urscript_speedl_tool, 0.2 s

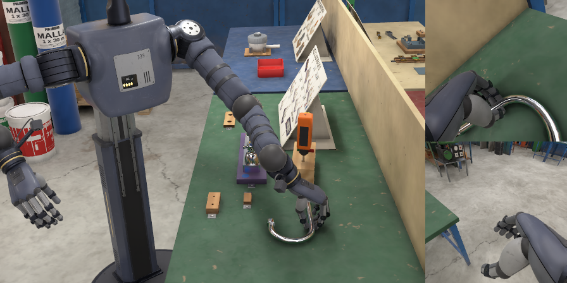R -418 666 1051, 48 87 14, 28 0 -96, 68, tips 15 5 124, 21 88 126, 4 88 125, -13 89 122, -27 89 109. L 224 822 1158, 0 100 -1, -99 0 11, 10, tips 15 -34 124, 21 -59 125, 4 -59 125, -12 -59 121, -28 -56 109. Base. Camera 838, -2 43 90, 100 6 0

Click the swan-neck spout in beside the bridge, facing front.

speedl(in_tool([0.000, 0.000, 0.000, 0.00, 0.00, 0.00]), a=5) # right
rq_move(72) # right
set_thumb([0.000, 0.000, 0.000]) # right
set_index([0.000, 0.000, 0.000]) # right
set_middle([0.000, 0.000, 0.000]) # right
set_ring([0.000, 0.000, 0.000]) # right
set_little([0.000, 0.000, 0.000]) # right
speedl(in_tool([0.001, 0.001, -0.030, 0.00, 0.00, 0.00]), a=5) # left
rq_move(255) # left
set_thumb([0.005, -0.020, -0.013]) # left
set_index([-0.002, 0.022, -0.015]) # left
set_middle([0.000, 0.019, -0.011]) # left
set_ring([0.000, 0.000, 0.000]) # left
set_little([0.000, 0.006, 0.000]) # left
set_base([0.000, 0.000, 0.00])
